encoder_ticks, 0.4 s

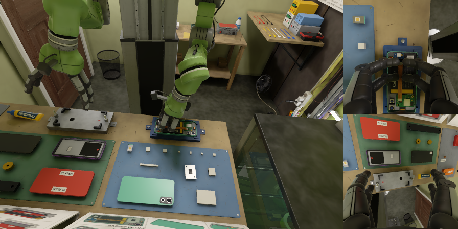R joints -1 -64 96 84 101 146 -146, 355 -276 202, 6 -33 -94, -19 -93 31, 126, tips 18 -74 147, 18 74 147, -18 74 147, -18 -74 147. L joints -20 -33 47 88 61 -124 54, 341 25 29, -6 -29 -95, -98 21 0, 4, tips 18 10 130, 18 -10 130, -18 -10 130, -18 10 130. Torso joints 770. Base. Camera 797 -47 550, -69 15 -71, 14 99 7
2037,1325,3143,2999,3192,3709,388,126,18,-74,147,18,74,147,-18,74,147,-18,-74,147,1824,1675,2587,3048,2737,640,2665,4,18,10,130,18,-10,130,-18,-10,130,-18,10,130,770,0,0,2048

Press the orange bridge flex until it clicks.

2037,1325,3142,3000,3192,3709,388,126,18,-74,147,18,74,147,-18,74,147,-18,-74,147,1846,1681,2575,3038,2734,646,2638,0,18,9,130,18,-7,129,-18,-7,129,-18,9,129,770,0,0,2048
